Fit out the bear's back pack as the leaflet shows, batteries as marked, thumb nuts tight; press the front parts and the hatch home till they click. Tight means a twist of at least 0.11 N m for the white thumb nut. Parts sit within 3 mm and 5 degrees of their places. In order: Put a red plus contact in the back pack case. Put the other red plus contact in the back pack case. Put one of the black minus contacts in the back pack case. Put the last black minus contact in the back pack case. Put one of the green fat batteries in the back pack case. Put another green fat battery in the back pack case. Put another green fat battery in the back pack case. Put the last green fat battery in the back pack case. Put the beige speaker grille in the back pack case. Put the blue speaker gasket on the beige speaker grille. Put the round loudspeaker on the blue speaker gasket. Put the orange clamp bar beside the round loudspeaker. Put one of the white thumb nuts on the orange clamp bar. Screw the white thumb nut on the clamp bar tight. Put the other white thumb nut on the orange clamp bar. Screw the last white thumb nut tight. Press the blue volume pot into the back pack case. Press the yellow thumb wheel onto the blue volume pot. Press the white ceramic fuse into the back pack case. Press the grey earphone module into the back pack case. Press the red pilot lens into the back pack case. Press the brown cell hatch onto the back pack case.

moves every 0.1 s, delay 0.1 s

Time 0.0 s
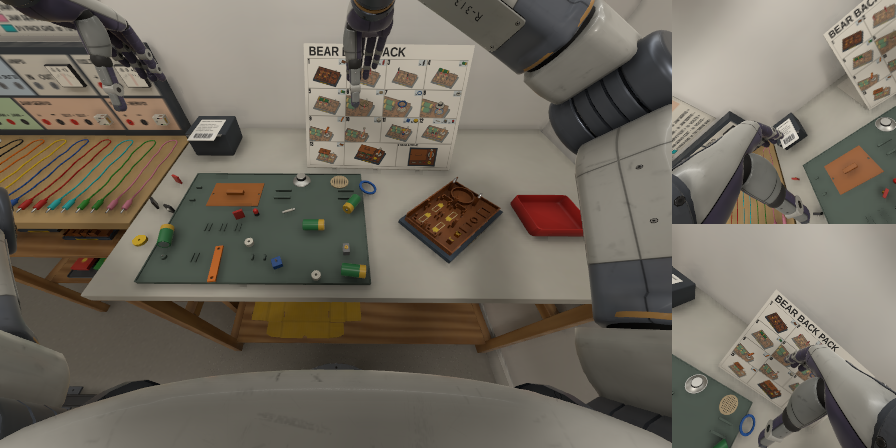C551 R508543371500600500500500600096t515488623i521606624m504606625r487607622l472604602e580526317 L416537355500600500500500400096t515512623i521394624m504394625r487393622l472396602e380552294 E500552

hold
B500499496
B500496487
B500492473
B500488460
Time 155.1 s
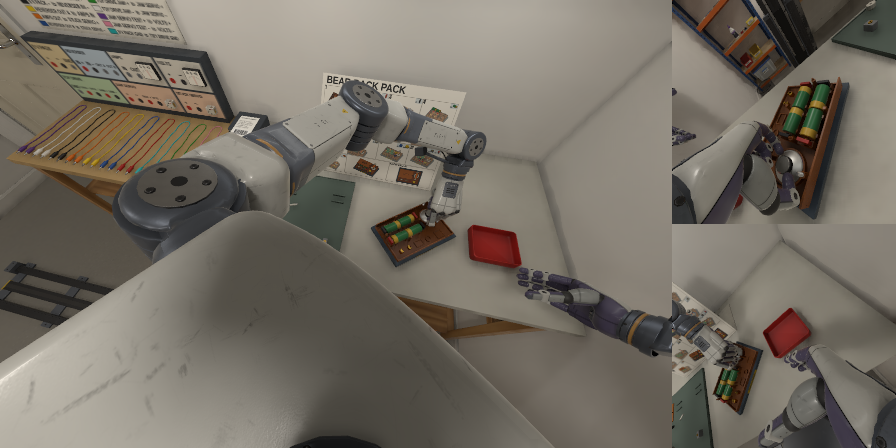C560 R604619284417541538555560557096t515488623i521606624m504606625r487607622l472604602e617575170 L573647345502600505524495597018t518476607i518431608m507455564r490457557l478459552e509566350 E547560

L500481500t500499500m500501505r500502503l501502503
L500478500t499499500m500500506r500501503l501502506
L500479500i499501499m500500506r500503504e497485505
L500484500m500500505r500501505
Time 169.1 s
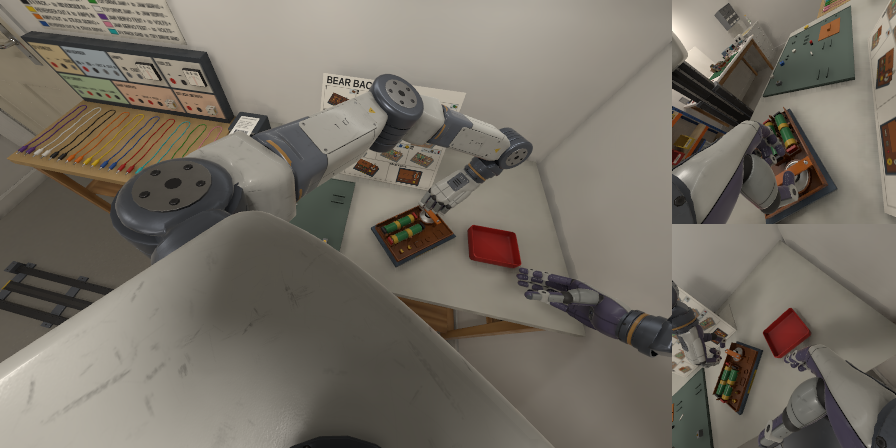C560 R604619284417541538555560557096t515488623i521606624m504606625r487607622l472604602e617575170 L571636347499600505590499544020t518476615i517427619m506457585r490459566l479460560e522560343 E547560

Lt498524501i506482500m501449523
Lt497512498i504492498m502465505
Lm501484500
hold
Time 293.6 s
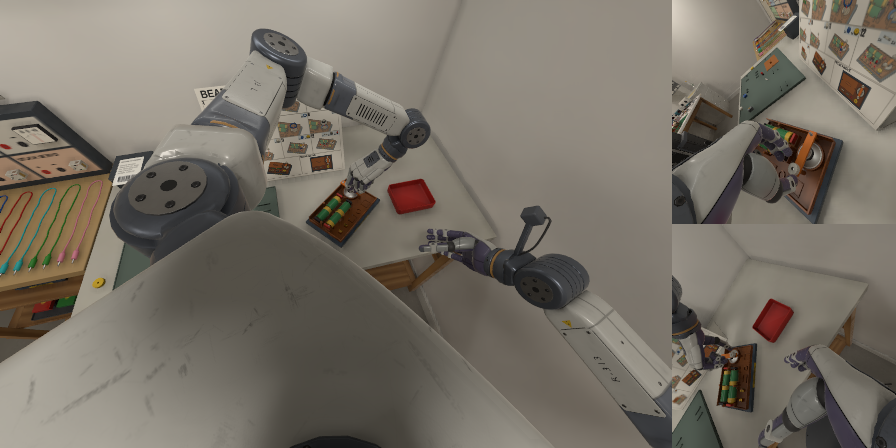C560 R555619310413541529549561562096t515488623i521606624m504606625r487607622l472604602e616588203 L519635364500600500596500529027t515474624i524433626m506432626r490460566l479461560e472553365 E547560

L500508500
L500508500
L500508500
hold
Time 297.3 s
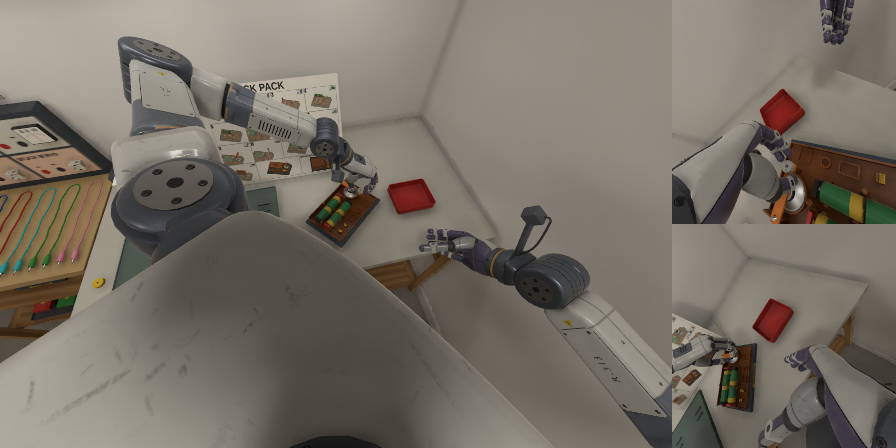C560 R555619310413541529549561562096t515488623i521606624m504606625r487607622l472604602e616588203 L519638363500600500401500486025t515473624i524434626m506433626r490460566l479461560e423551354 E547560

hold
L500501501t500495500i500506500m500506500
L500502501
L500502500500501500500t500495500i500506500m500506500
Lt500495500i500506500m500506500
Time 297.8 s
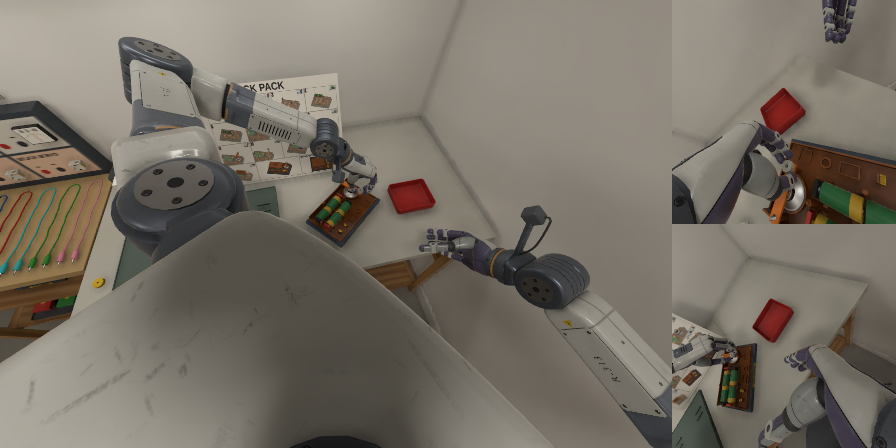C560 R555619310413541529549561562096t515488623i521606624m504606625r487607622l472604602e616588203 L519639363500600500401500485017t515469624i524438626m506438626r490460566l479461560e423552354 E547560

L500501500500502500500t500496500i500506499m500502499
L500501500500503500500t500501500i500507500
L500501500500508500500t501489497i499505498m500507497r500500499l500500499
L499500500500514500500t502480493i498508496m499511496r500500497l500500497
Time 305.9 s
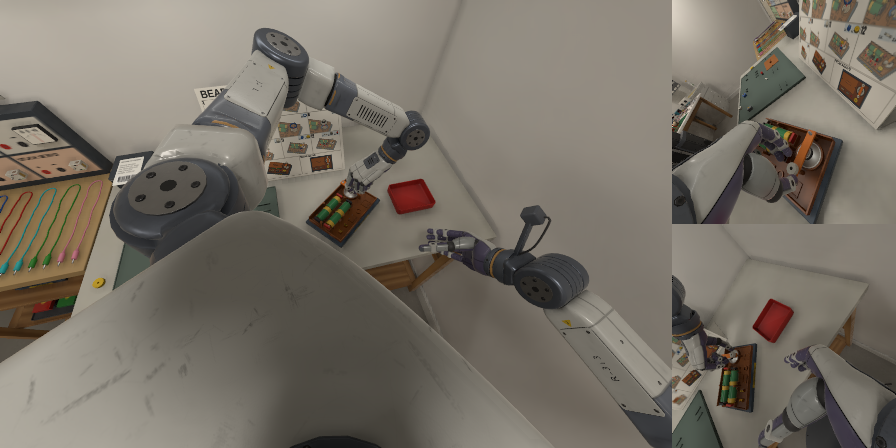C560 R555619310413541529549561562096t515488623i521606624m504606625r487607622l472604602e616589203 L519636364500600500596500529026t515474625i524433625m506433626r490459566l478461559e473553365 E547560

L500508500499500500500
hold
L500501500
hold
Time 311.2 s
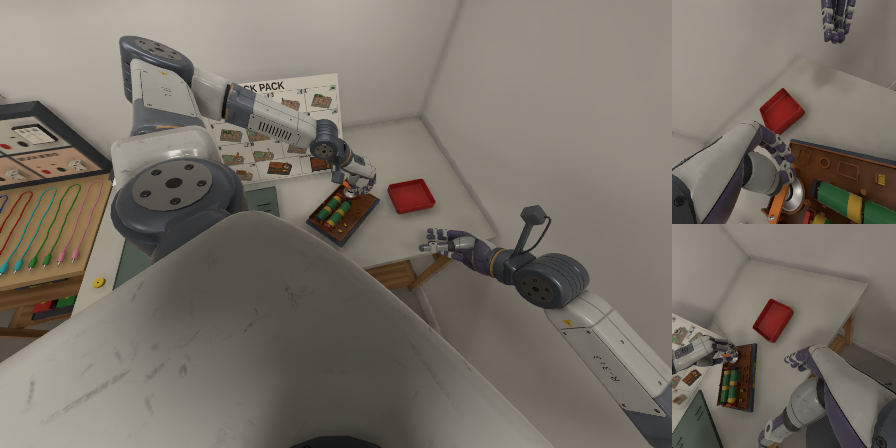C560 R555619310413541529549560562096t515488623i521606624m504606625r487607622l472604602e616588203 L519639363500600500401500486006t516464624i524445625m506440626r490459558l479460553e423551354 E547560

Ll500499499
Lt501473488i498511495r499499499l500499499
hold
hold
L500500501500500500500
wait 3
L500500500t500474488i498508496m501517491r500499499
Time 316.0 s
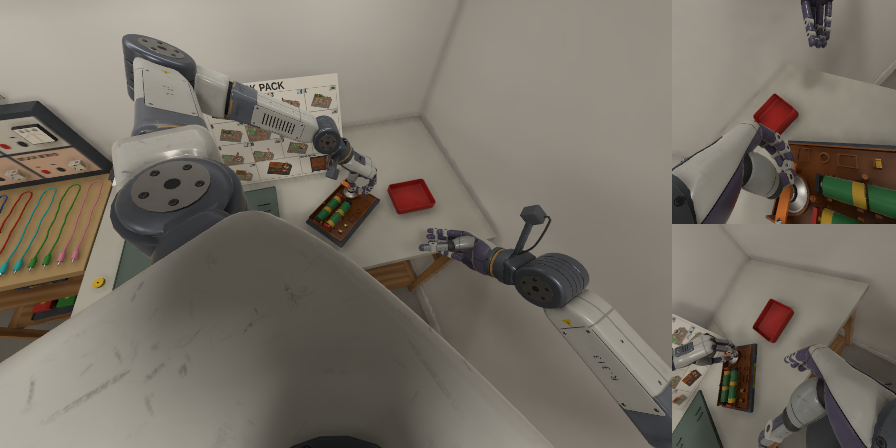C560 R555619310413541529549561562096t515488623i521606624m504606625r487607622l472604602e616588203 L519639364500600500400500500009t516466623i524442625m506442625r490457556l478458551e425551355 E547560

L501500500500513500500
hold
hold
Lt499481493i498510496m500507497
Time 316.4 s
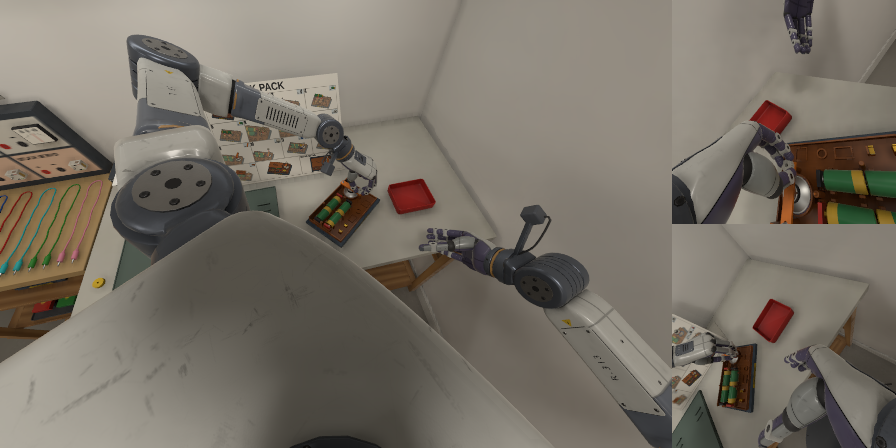C560 R555619310413541529549561562096t515488623i521606624m504606625r487607622l472604602e616588203 L519639364500600500401500515008t517465623i524442625m506443625r490457556l478458551e426551355 E547560

Lt498484494i498509496m500505497
Li498508497
Lt499481493i498509497m500506497
Lt499478491i498511496m500508497
Lt499476490i498512495m500509496
L500500501500501500500
L500500501500508500500
L501500500500515500500
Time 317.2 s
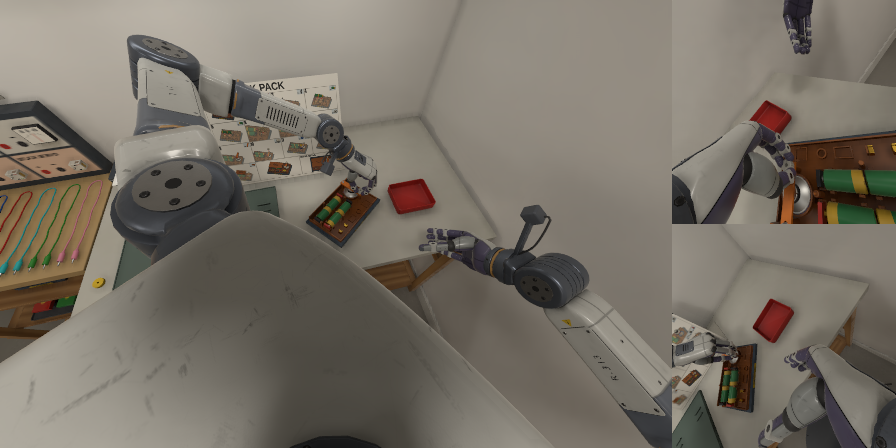C560 R555619310413541529549561562096t515488623i521606624m504606625r487607622l472604602e616588203 L519639364500600500401500517007t517465623i524443624m506443624r490457556l478458551e426551355 E547560

L501500500500512500500
hold
hold
L501500500500501500500t496477490
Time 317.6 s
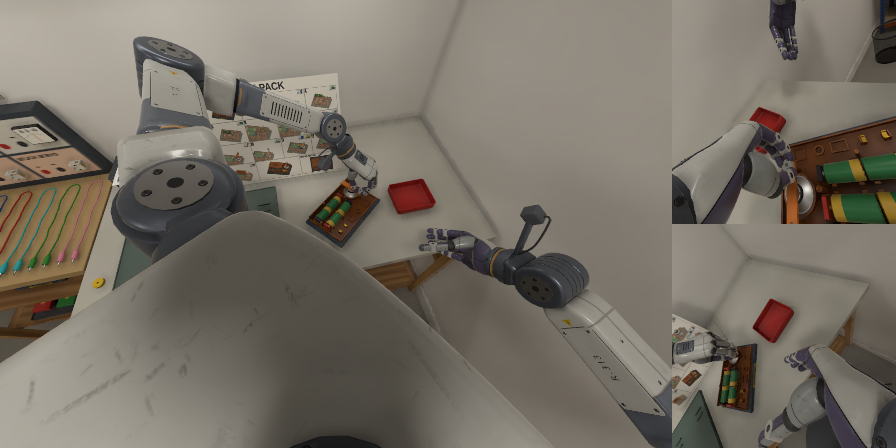C560 R555619310413541529549561562096t515488623i521606624m504606625r487607622l472604602e616588203 L519639364500600500404500529007t518465623i524443624m506443624r490457556l478458551e428552356 E547560

hold
hold
L500500500500508500500
L500500500500515500500
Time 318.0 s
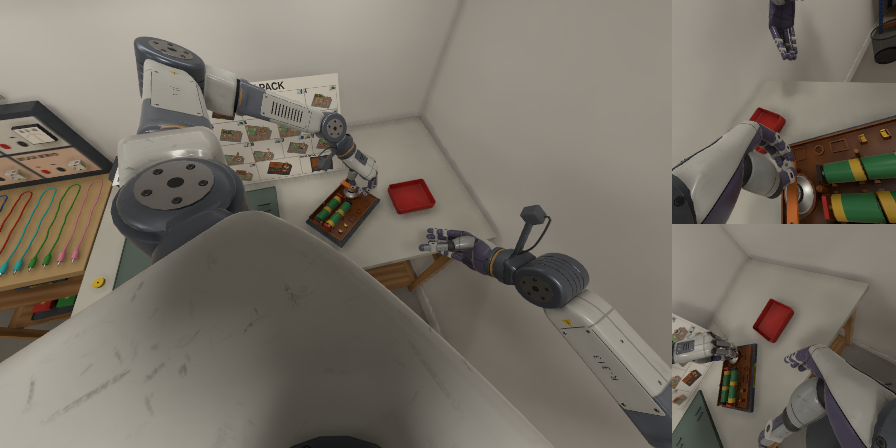C560 R555619310413541529549560562096t515488623i521606624m504606625r487607622l472604602e616588203 L519639364500600500405500531007t518465623i524443624m506443624r490457556l478458551e428552356 E547560

L501500500500513500500
hold
Lt494477490m500507497
hold
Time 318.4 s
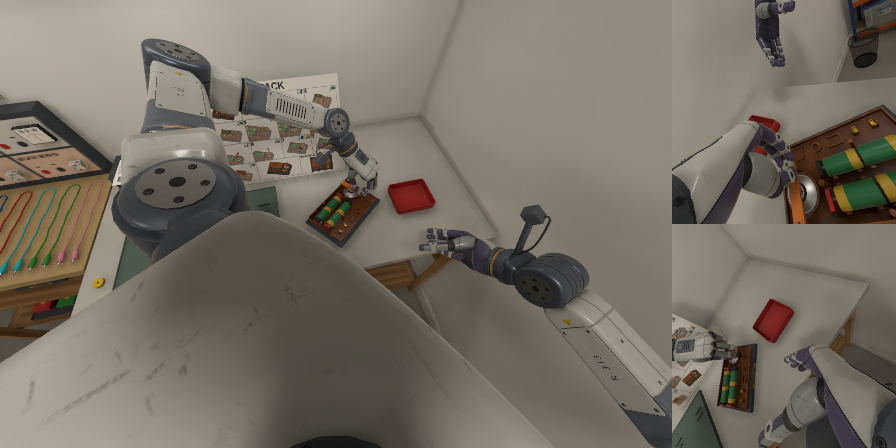C560 R555619310413541529549561562096t515488623i521606624m504606625r487607622l472604602e616588203 L519639364500600500410500543007t519464623i524442624m505444624r490457556l478458551e430553357 E547560

hold
L500500500500506500500
L500500500500511500500t493477490
hold
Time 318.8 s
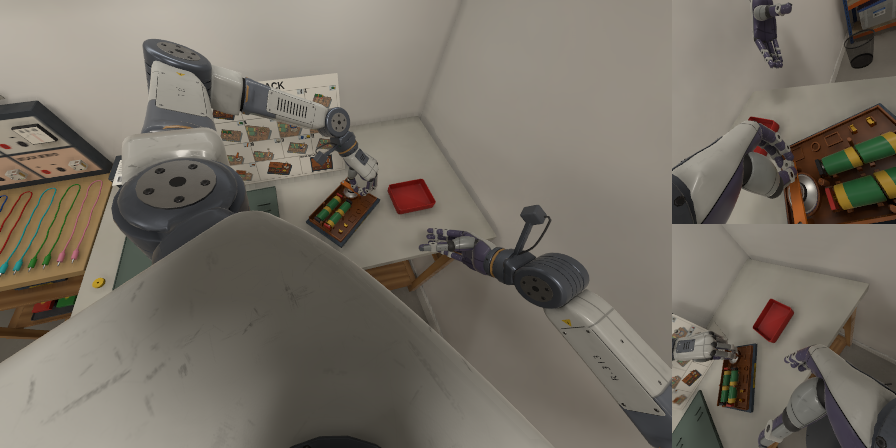C560 R555619310413541529549561562096t515488623i521606624m504606625r487607622l472604602e616588203 L519639364500600500412500548007t519464623i524442624m505443624r490457556l478458551e430553357 E547560

L501500500500504500500
Lt492477490i497514495
hold
hold
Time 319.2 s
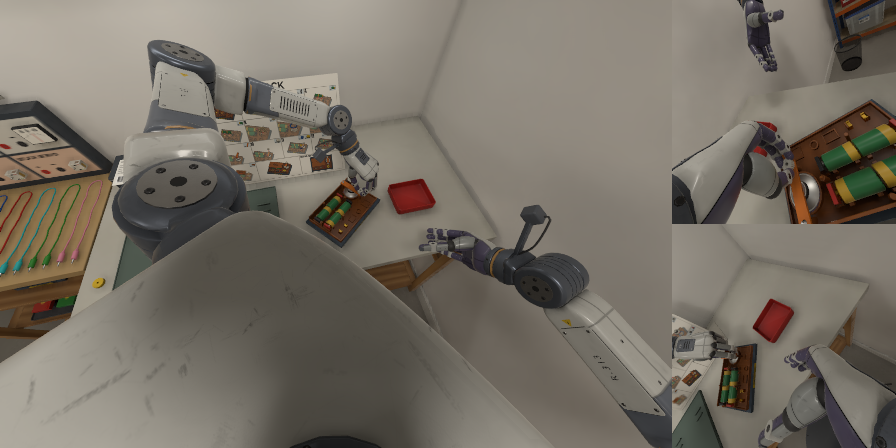C560 R555619310413541529549561562096t515488623i521606624m504606625r487607622l472604602e616588203 L519639364500600500415500553007t514464623i524441625m505444624r490457556l478458551e431554358 E547560

L500500499500505500500t499478491i497515494
L499500499500510501500t508481493i497518493m500507497
L497501500500508501500t512489497i498512496m500509496
Lt511490497i498511496
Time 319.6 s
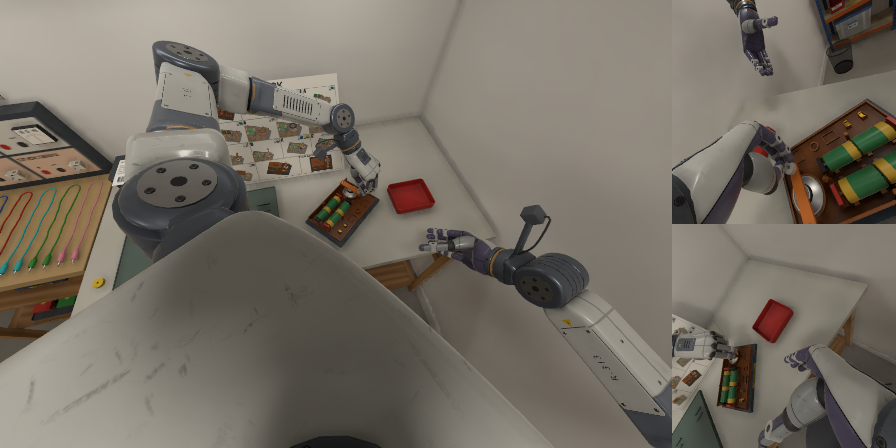C560 R555619310413541529549561562096t515488623i521606624m504606625r487607622l472604602e615588204 L520639364500600500420500560000t506449617i524445624m506445624r490457556l478458551e432554359 E547560

Lt511489496i497512495m499512494
Li497513495m499514493
R499500500
Lt510489496i497514495m498515492
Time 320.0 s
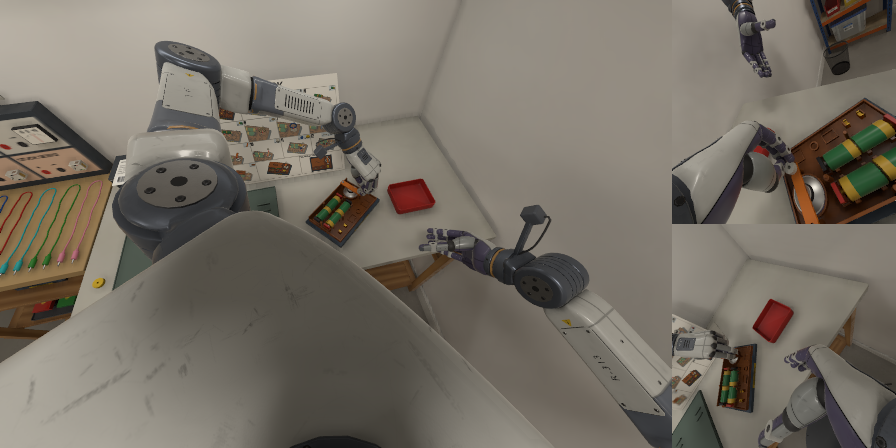C560 R555619310413541529549561562096t515488623i521606624m504606625r487607622l472604602e615588203 L520639364501600500420501560000t507448617i524445625m508443626r490457556l478458551e433554359 E547560

hold
Lm496516492
Lt510489495i496514494
L495501501t510492497i497511495m499515493r500500501
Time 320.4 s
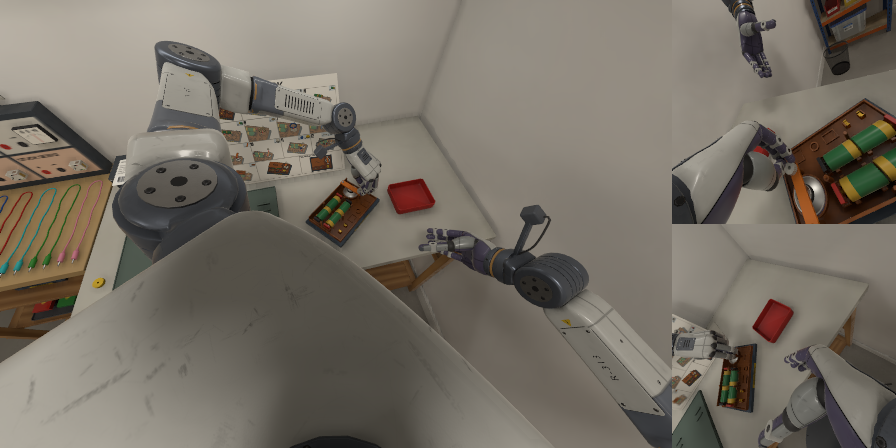C560 R555619310413541529549561562096t515488623i521606624m504606625r487607622l472604602e615589203 L520639364501600500420501560000t507447618i524446625m506443626r490457556l478458551e433554359 E547560

L495500501t508505502i499502498m500505496r500501502l500501501
L495496502t506519506i501491500m500495498r500501505l501502504
L495492501t505525506i500488500m500491498r500502505l501502505e496494499
L495488500t506528506i500489500m500493499e496492499
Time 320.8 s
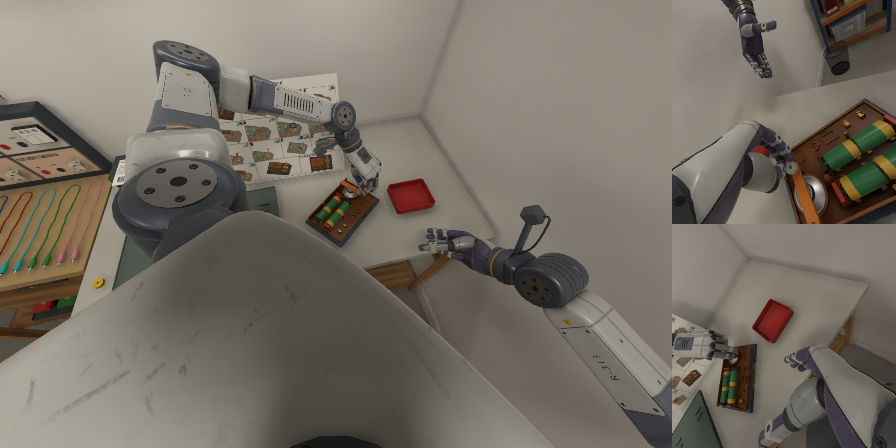C560 R555619310413541529549561562096t515488623i521606624m504606625r487607622l472604602e615589203 L520637364500600500420500560000t509453619i524441625m506439625r490458560l478460554e433554358 E547560

L497485500t507522503i499495500r500500502
L500485501t503506501r500500502l500500502
Lt500498500
Lt499495500r500500502l500500502
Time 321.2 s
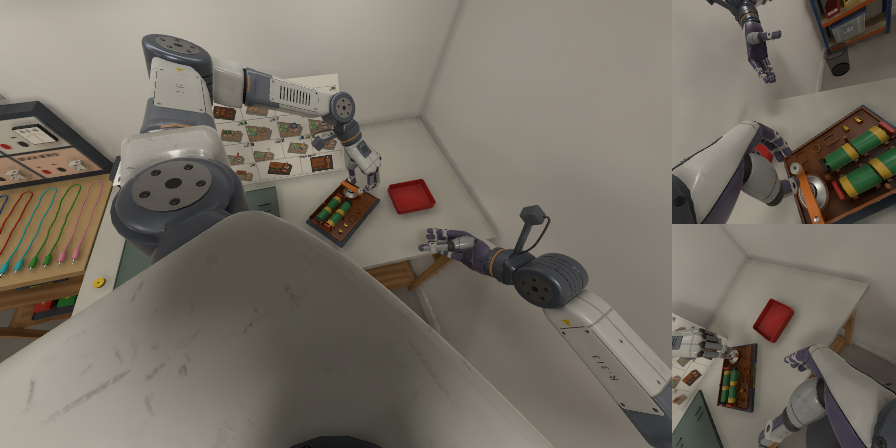C560 R555619310413541529549561562096t515488623i521606624m504606625r487607622l472604602e616589203 L519632364500600500420500560029t516477624i523433625m506434625r490459563l478460557e431552358 E547560

Lr500500502
hold
L500499499r500501501
L500496499r500501501l501501501
L500493500
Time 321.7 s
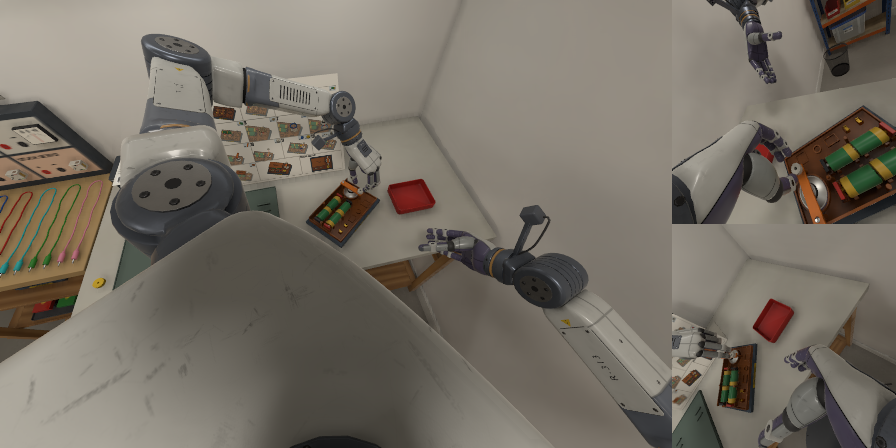C560 R555619310413541529549561562096t515488623i521606624m504606625r487607622l472604602e616589203 L519632364500600500420500560025t515473624i523433625m506434625r490459565l478460559e431552358 E547560

L500490500
L500489500
L500492501
hold
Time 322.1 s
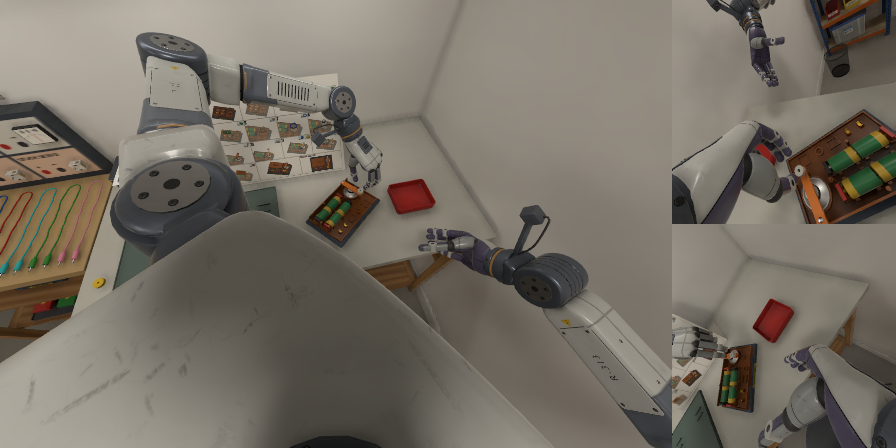C560 R555619310413541529549561562096t515488623i521606624m504606625r487607622l472604602e616589203 L519628364500600500420500560025t515473624i523433625m506434625r490460566l479461560e430551357 E547560

hold
L500501500
hold
hold
L500500499 B500499501
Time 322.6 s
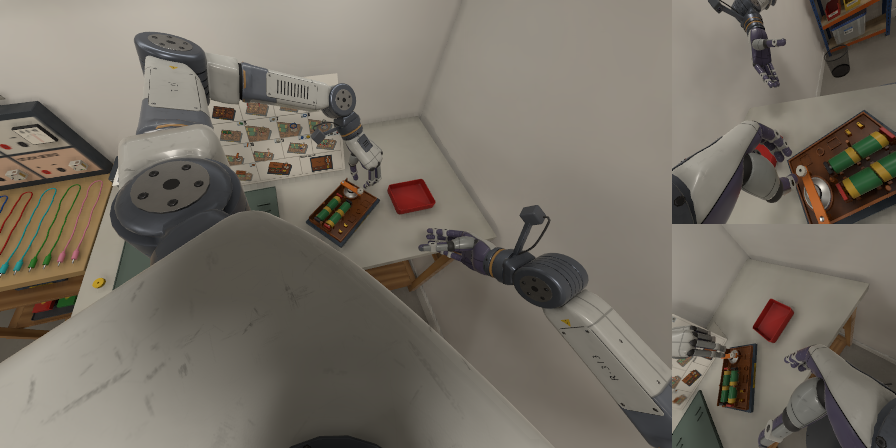C560 R555619310413541529549561562096t515488623i521606624m504606625r487607622l472604602e616589203 L519628364500600500420500560025t515473624i523433625m506434625r490460566l479461560e430551357 E547560

B500499508
B500500522
B500501537
B500500550
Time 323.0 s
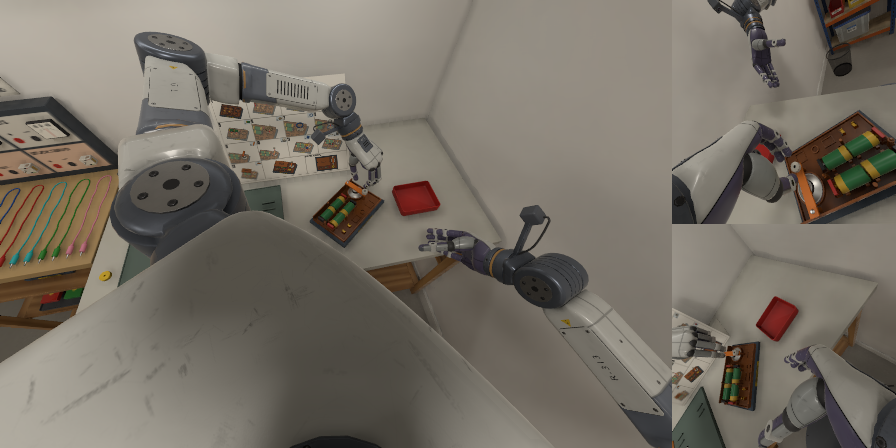C559 R555619311413540529549561562096t515488623i521606624m504606625r487607622l472604602e615589202 L519627364500600500420500560025t515473624i523433625m506434625r490460566l479461560e431551359 E547560

B499500560
B500500567
B500500571
B500500570
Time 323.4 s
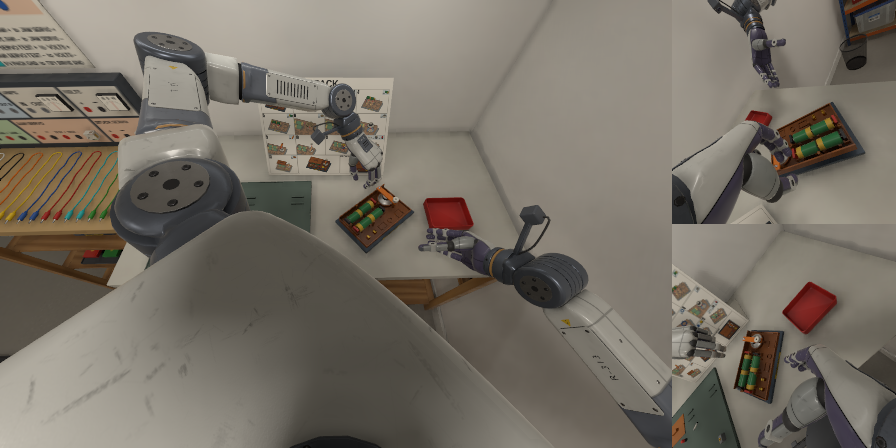C560 R555619310413541529549561562096t515488623i521606624m504606625r487607622l472604602e615589200 L519628364500600500420500560025t515473624i523433625m506434625r490460566l479461560e433551359 E547560

R500500500 B500500565
B500500558
B500500547
R501500499 B500500533
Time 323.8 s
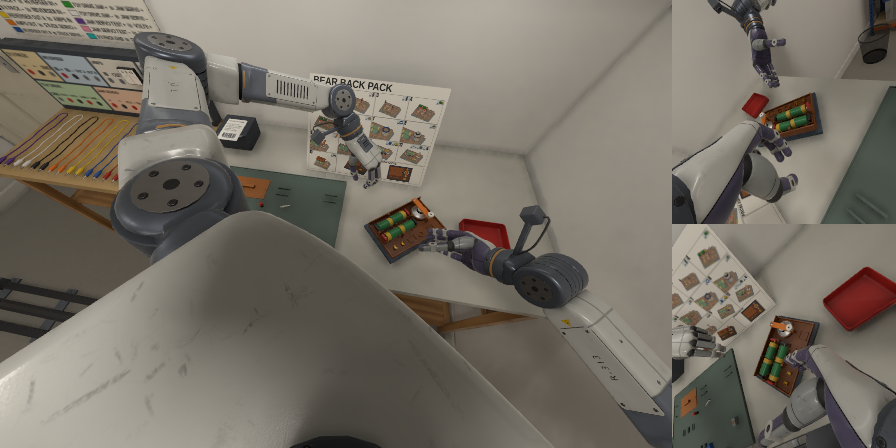C560 R555619310413541529549561562096t515488623i521606624m504606625r487607622l472604602e615589201 L519628364500600500420500560025t515473624i523433625m506434625r490460566l479461560e432551358 E547560

B500500517
hold
hold
hold
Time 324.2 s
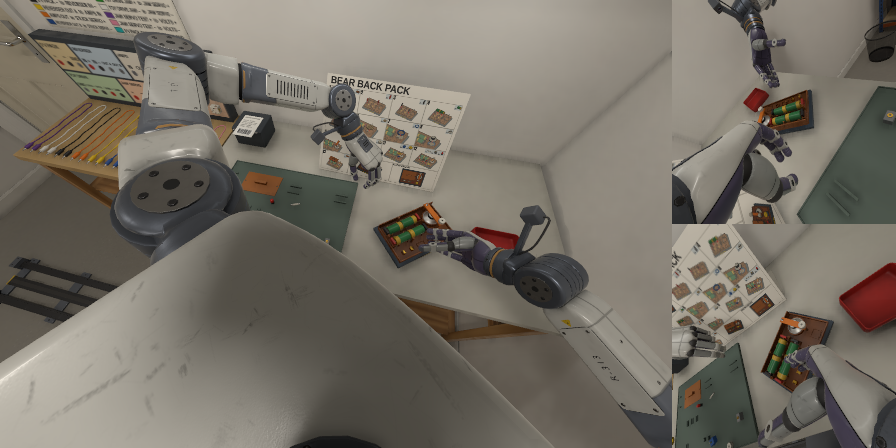C560 R555619310413541529549561562096t515488623i521606624m504606625r487607622l472604602e616589203 L519628364500600500420500560025t515473624i523433625m506434625r490460566l479461560e430551357 E547560

hold
hold
R504500496500501500500 L495501495500503500500
R511500491500502500500 L490503488500507500500
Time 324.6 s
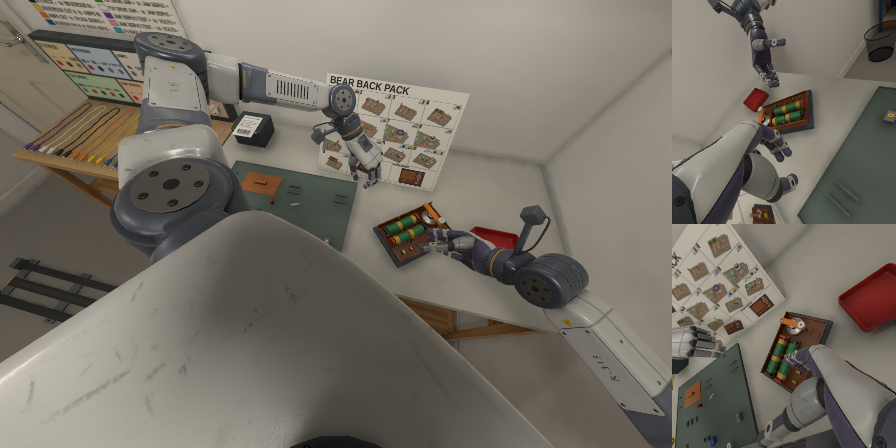C560 R555619310413541529549561562096t515488623i521606624m504606625r487607622l472604602e616589203 L519628363500600500420500561025t515473624i523433625m506434625r490460566l479461560e430551357 E547560

R519500484500504500500 L483505479500513500500
R525500478500505500500 L476506471500518500500
R532500472500507500500 L468507462500523500500
R539500467500508500500 L462509456500528500500
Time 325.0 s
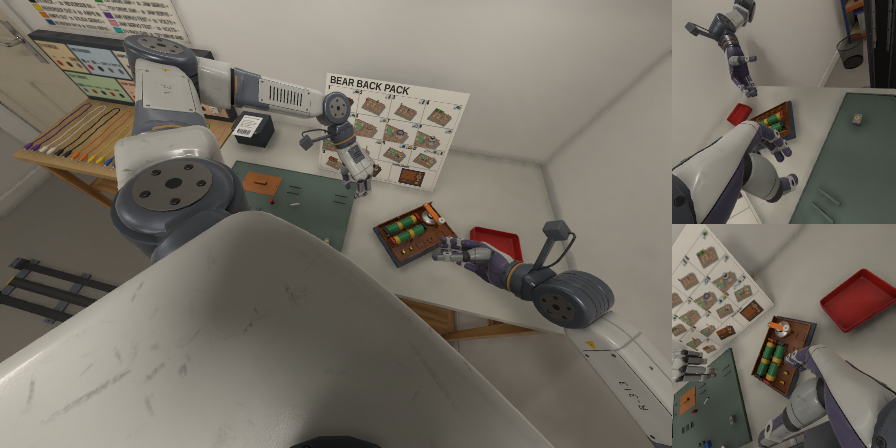C560 R564619303415541534553561559096t515488623i521606624m504606625r487607622l472604602e617586194 L511630354500600500434500575025t515473624i523433625m506434625r490460566l479461560e426551356 E547560

R543500462500509500500 L460510453500530500500
R545500461500510500500 L458511451499531500500
R542500463500509500500 L457511449499532501500
R537500468500508500500 L458511451499531501500
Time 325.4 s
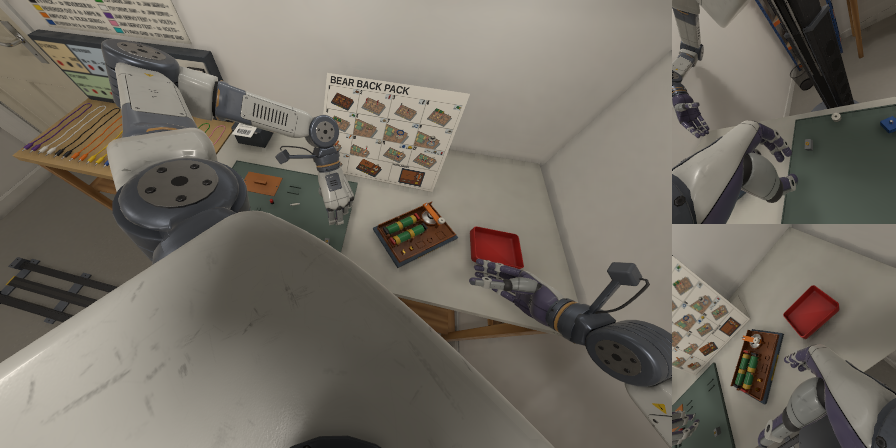C560 R582620289421541545561560551096t515488623i521606624m504606625r487607622l472604602e617579174 L494634335501600500471500596025t515473624i523433625m506434625r490460566l479461560e419551352 E547560

R529500474500506500500 L461510455500529501500
R522500481500505500500 L466509460500525500500
R515500488500503500500 L474507469499519500500
R510500493500502500500 L482505478499514501500
